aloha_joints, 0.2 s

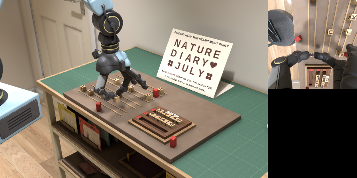R joints 10 24 -11 136 14 19 -16, 483 -156 77, 4 -1 -100, 95 -30 4, 10, tips 0 -20 158, 30 112 166, 0 13 160, -30 113 166. Torso joints 540. Camera -443 -854 695, 74 49 -46, 53 -84 -5
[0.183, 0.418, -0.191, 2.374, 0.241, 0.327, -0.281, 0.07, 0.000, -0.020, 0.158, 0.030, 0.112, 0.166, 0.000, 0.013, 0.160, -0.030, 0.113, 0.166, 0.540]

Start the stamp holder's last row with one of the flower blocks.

[0.317, 0.425, -0.181, 2.357, 0.226, 0.335, -0.390, 0.00, 0.000, -0.019, 0.157, 0.030, 0.113, 0.166, 0.000, 0.011, 0.159, -0.030, 0.113, 0.166, 0.540]
